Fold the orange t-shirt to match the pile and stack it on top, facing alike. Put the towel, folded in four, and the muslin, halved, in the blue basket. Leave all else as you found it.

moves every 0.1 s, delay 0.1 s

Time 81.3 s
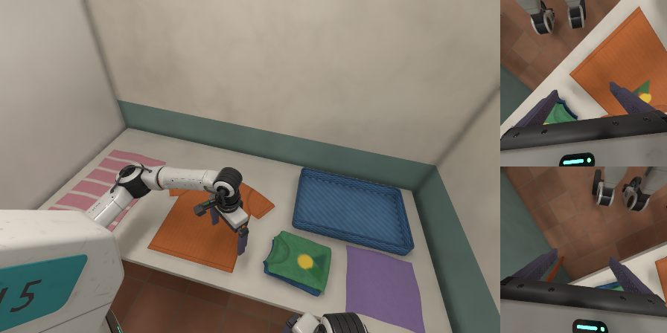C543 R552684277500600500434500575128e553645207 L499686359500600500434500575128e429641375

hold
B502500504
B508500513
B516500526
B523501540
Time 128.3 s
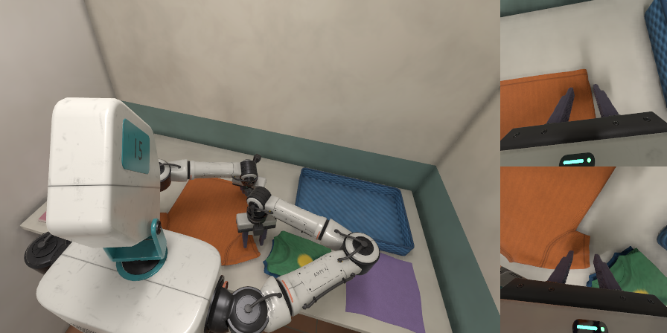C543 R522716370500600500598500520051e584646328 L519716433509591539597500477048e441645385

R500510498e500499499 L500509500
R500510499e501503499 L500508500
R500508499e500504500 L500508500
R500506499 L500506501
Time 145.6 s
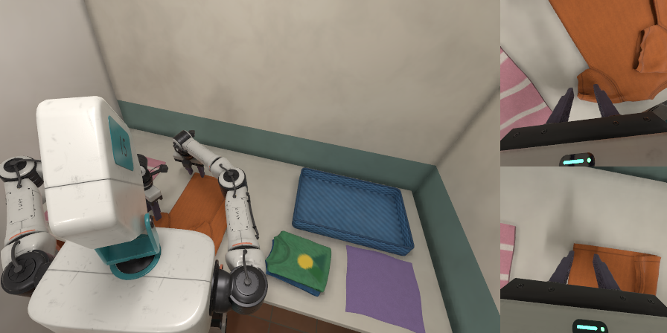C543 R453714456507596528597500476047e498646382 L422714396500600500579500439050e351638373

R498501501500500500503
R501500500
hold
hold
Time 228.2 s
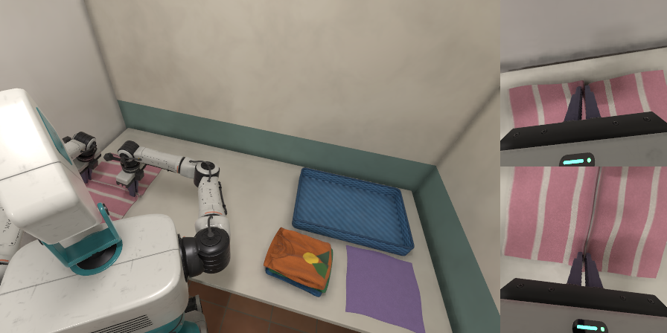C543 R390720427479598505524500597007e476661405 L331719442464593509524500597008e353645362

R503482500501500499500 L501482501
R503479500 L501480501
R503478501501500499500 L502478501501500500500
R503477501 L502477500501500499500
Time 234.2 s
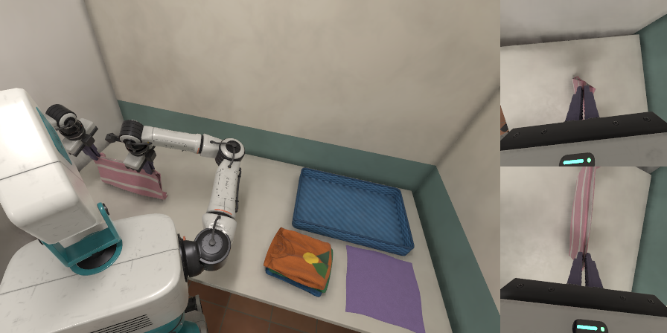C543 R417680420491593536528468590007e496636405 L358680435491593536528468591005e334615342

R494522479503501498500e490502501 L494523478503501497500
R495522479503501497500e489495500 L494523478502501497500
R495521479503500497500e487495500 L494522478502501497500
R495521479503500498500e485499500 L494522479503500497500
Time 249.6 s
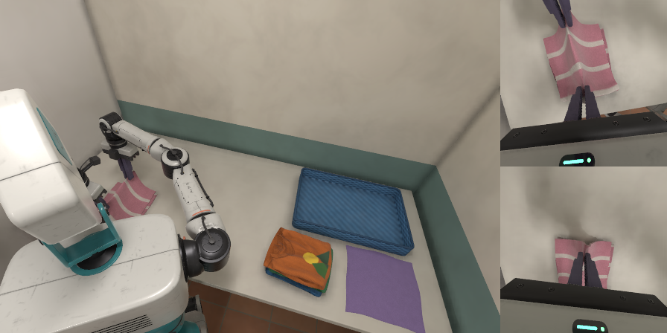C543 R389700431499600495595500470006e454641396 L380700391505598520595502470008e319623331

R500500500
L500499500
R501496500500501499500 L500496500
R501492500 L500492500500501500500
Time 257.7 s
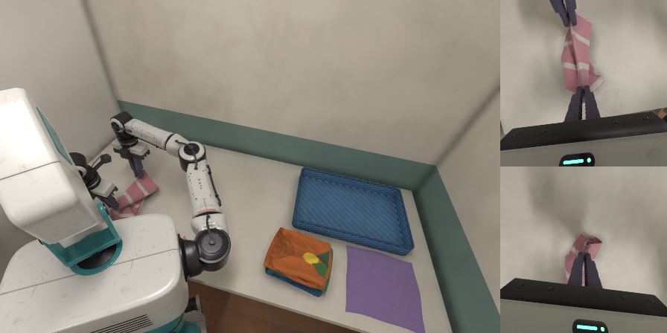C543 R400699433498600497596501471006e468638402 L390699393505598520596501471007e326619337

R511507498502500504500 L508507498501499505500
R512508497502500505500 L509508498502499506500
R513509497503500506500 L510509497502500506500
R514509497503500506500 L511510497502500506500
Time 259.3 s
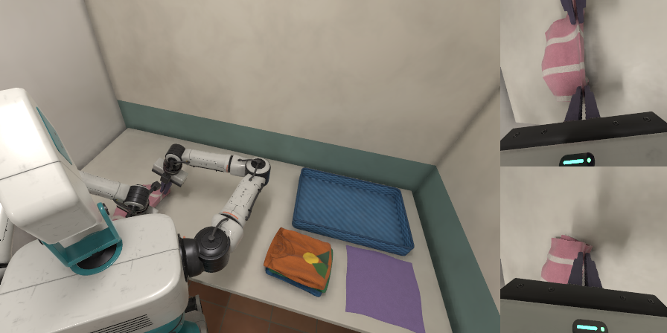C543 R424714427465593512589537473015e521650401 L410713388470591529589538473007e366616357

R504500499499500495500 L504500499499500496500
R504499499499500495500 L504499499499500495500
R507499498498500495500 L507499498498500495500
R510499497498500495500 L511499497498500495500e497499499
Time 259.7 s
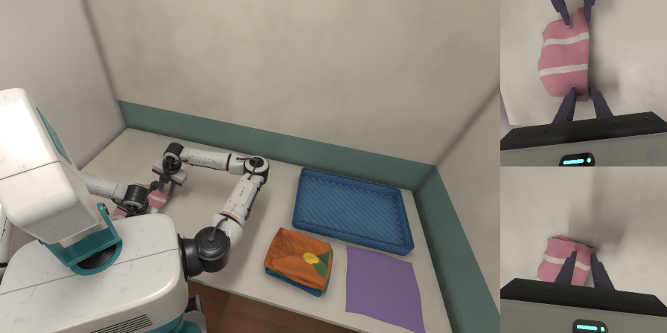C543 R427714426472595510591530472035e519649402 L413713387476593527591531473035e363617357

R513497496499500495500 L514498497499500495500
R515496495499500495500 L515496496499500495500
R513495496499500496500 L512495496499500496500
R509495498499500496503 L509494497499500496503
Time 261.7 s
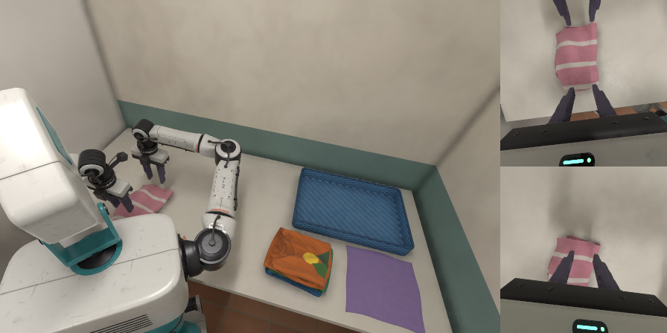C543 R419697428495600508596507473047e495636405 L403690386498598518596507473044e337613343

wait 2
R497503502500500499500
R493505503499499498497
R488507505499499497500
R485508506499500497500
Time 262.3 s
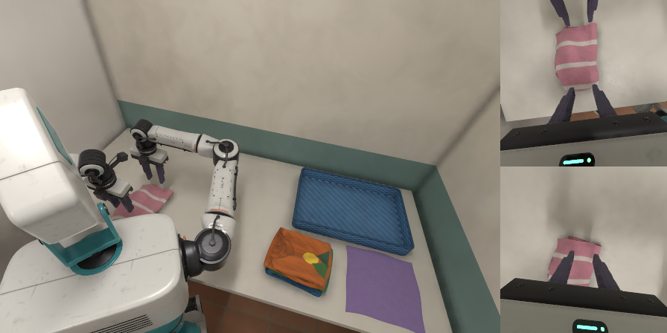C543 R416698429497600507596505474047e490637406 L403690386498598518596507473044e337613343

R484509506498499497500
R483509507498499496500
R481510508498499496500
R480511508498499496500
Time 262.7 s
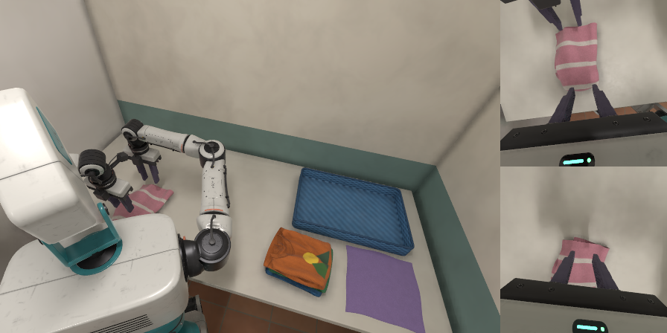C543 R409702432503600504597498475044e476639404 L403690386498598518596507473044e337613343

R482512508498499496497
R483511507499499497500
R485511506499500498500
R487511506499500498500
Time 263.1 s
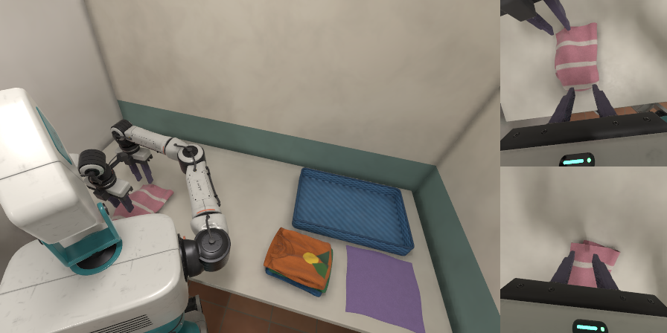C543 R401707435508600500597492476041e461642400 L403690386498598518596507473044e337613343

R490511504499499498500
R494511502
R497512502
R499512502
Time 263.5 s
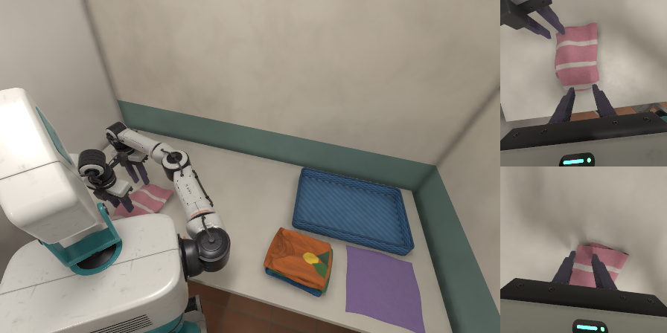C543 R398712436511599499597489477041e454646397 L403690386498598518596507473044e337613343

R499512500
R499513500
R500512500
R500511500
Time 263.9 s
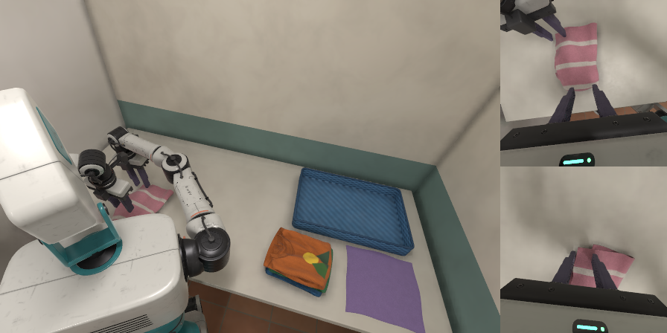C543 R397718437511599499597490477041e454649397 L403690386498598518596507473044e337613343

R500509500
R500507500500500500493
R501504500
R502503500500500500490 L500500501
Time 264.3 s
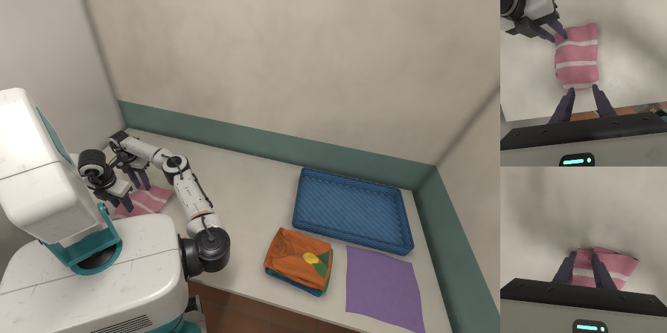C543 R397721436511599499597489477041e454650397 L403690386498598518596507473044e337613343

R503502500500500500490
R504502500500500500490
R504502499
R504502499500500500490
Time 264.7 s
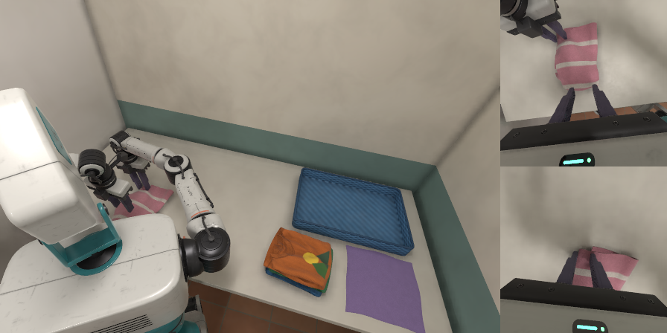C543 R398721436510599499597490477031e456650398 L403690386498598518596507473044e337613343

R504502499500500500490
R504502500500500500490
R504502500500500499490 L500500500
R504502500500500499490
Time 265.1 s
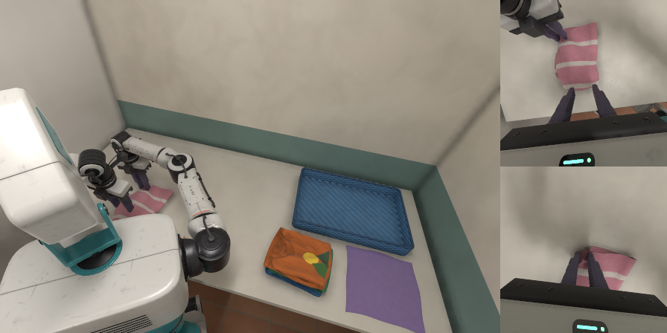C543 R399721436510599499597490477020e458649399 L403690386498598518596507473044e337613343

R504502499500500500490
R503502499500500500494
R502502500500500500495
R502502500
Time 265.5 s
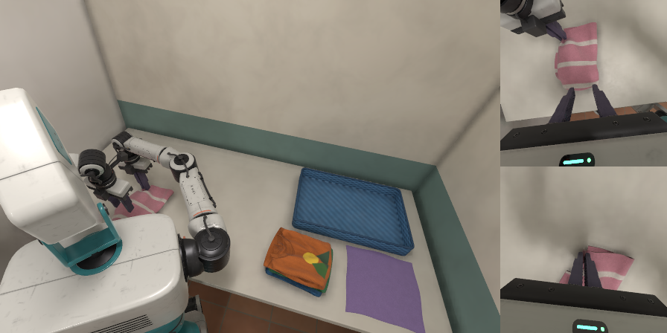C543 R401721436511599499597489477005e459649400 L403690386498598518596507473044e337613343

hold
hold
R501502500500500500490
hold
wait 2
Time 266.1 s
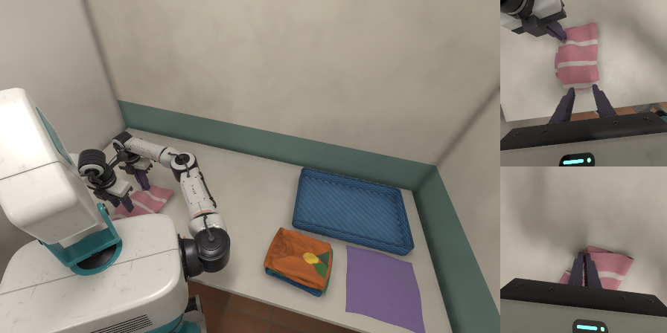C543 R401721436510599499597490477005e460649400 L403690386498598518596507473044e337613343

hold
hold
hold
R503496499 L499501502
R506489499499500499500 L498501504
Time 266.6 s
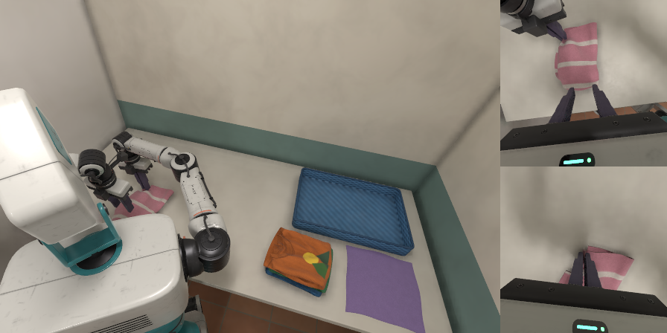C543 R401720435511599500597490477004e460649400 L403690386498598518596507473044e337613343

R508481498 L497502506
R508476497500500498500 L496502507500499499500
R510474497 L496503508
R511474496499500498500 L496503509
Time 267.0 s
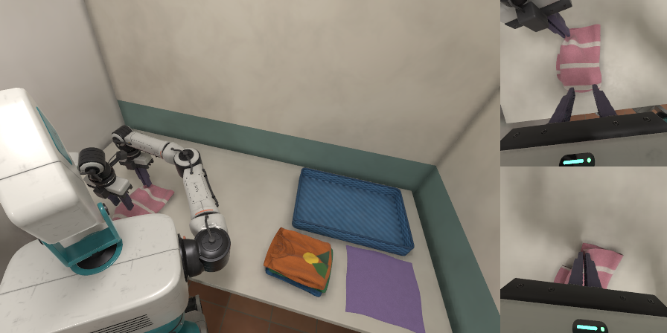C543 R405711434513599500597487477004e464643402 L401691389499598518596506474044e336614343

R512476496 L496503510500500499500
R513479496 L495503511
R516482495 L494504511500499499500
R518484494 L494504512
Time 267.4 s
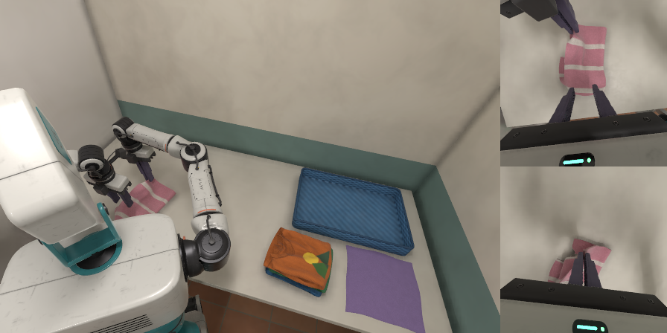C543 R411701433514599499596486477004e470638403 L399692394500598518597505474044e335617344

R521485493500501502500 L494504512500500499500
R524485492 L494504512
R526487491500500503500 L495503512500499499500
R527489491500500503500 L495503513500499499500
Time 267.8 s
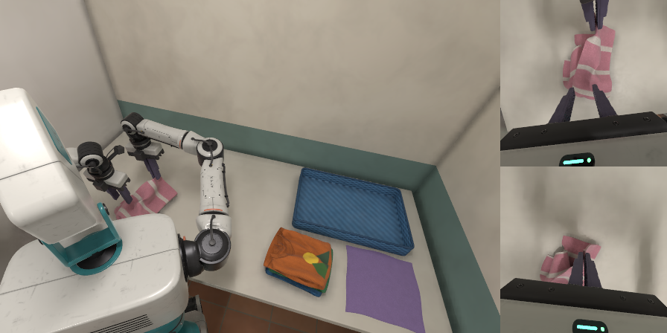C543 R421695430510599500597490476004e485635405 L396694399501598518597503475044e334619345

R527492491500500503500 L495504512499500499500
R526496491500500504500 L494504511
R526500491501500505500 L494504511500499499500
R526503491501500505500 L495503510
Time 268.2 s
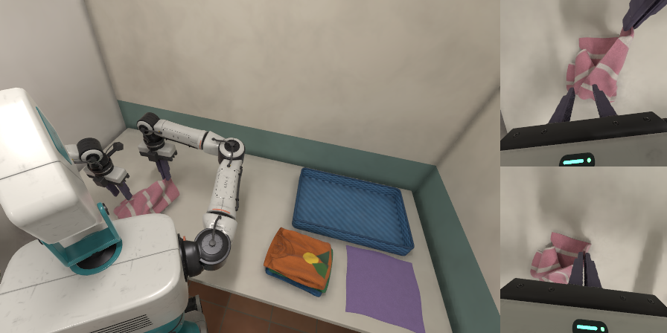C543 R433693426504600501597497476004e502635404 L394695404503599517597502475044e334622346

R527508491501500506500 L496503510
R528511491501500507500 L496503509500500499500
R527511491502500507500 L497502508
R523511491502500507500 L497501506
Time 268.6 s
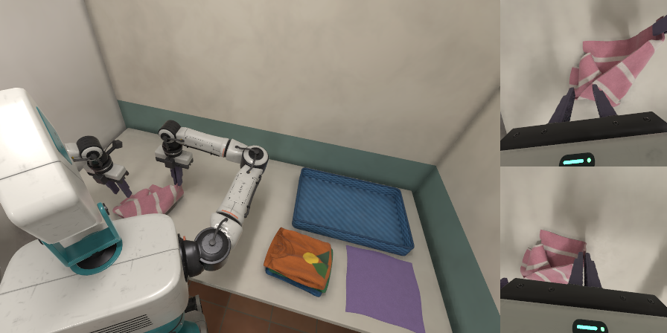C543 R445697422494600504597507476004e521639400 L392697408504599517597500476044e334624347

R519509493501500506500 L498502505
R514507496500500504500 L498502504500499500500
R507504498
hold
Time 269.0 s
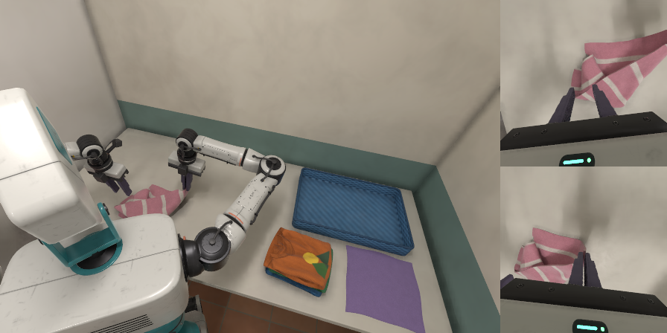C543 R452700421487599505596514476004e531642395 L391697410504599516597500476044e334624347

hold
hold
L503502505500500499500e504499502
L506504511
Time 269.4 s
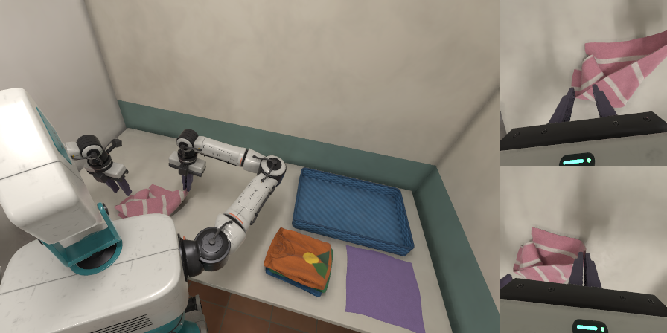C543 R452700420488599505596513476004e531643395 L391698411504599517597500477044e335624347

L510505515500500499500
L512507518501500499500
L513508521501500499500
R500500500500500501500 L514508523501500498500
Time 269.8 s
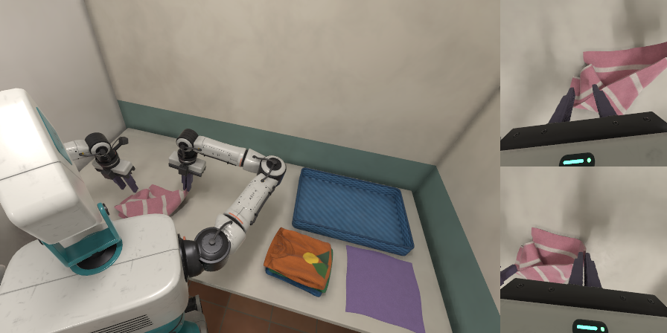C543 R452700420488599505596513476004e531643395 L395700417506598517597498477044e339626351

L516509525
L516510525501500499500
L515510524501500499500
L514510522501500498500
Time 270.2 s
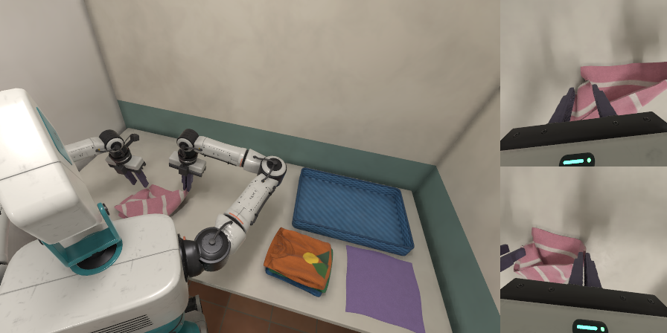C543 R452700420487599505596514476004e531643395 L402705430508598517597496477044e351632359

L512510519
L510511517502500499500
L508511513
L505510508
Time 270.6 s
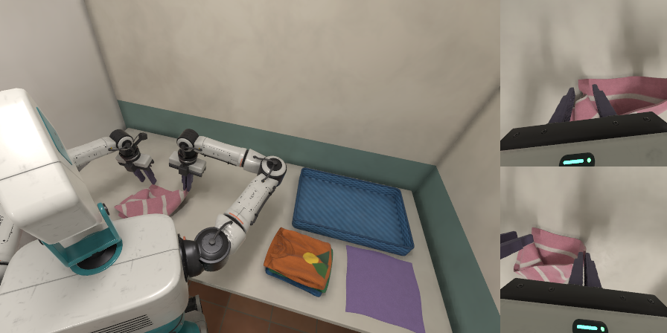C543 R452700420487599505596514476004e531643395 L407709437510598518597495476044e358637363

L502511504
L501513502
L500514501
L500515500
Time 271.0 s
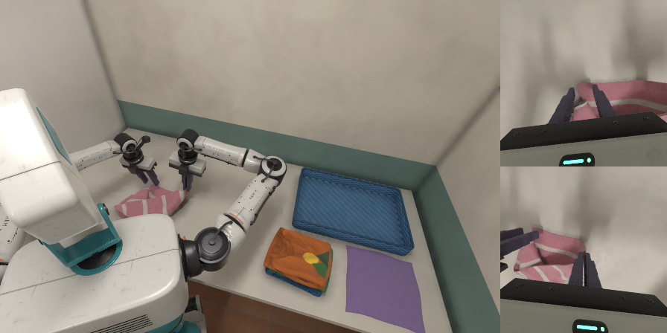C543 R452700420487599505596514476004e531643395 L407715438510598519597495476044e360641363

L500514500
L500513500
L500510500
L500507500500500499496
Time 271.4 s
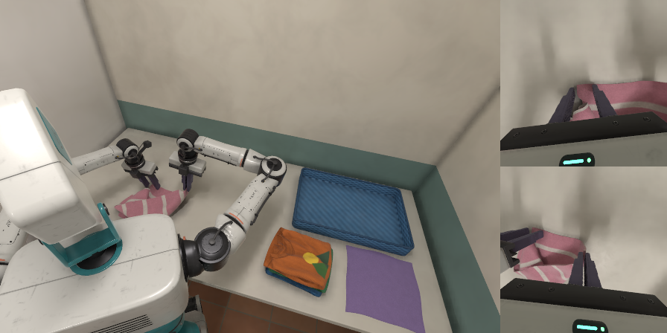C543 R452700420487599505596514476004e531643395 L408721438510598519597495476044e360643364

L501504500
L502502500500500500490
L502502500
L502502499500500501494
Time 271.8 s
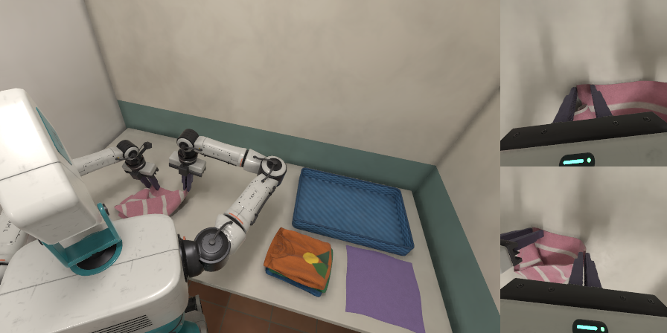C543 R452700420487599505596514476004e531643395 L408721438510598519597494476034e360644364

L503502499
L503502499500500500494
L503502499
L502502499500500500494
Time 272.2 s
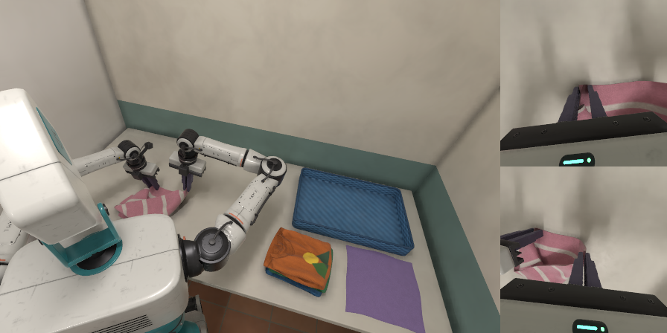C543 R452700420487599505596514476004e531643395 L409721438510598519597494477022e360644364

L504502498
L503502499500500501492
L503502499499501501492
L502502499
